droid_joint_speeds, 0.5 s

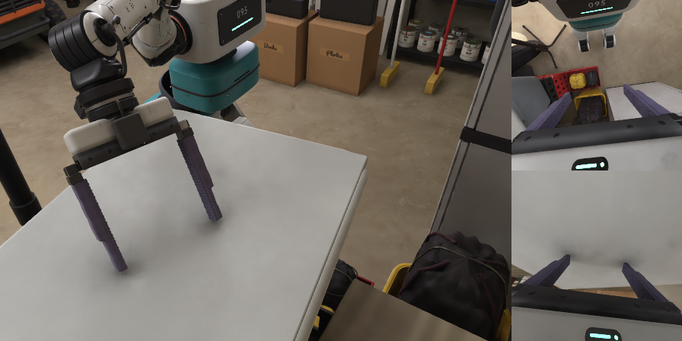R joints 139 26 115 46 52 68 132, 516 -706 1049, 53 -20 -82, 34 94 -1, 128. L joints 157 -10 -129 50 -12 108 -133, 371 -32 1155, 0 0 -100, 0 100 0, 128. Torso joints 206. Camera 832 -960 1478, -43 63 -64, 84 55 -3

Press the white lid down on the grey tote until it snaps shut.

[0.17, -0.07, -0.16, -0.18, -0.06, 0.30, 0.15, 0.00, 0.01, 0.02, 0.00, 0.03, 0.00, -0.01, 0.00, 0.00, 0.000]
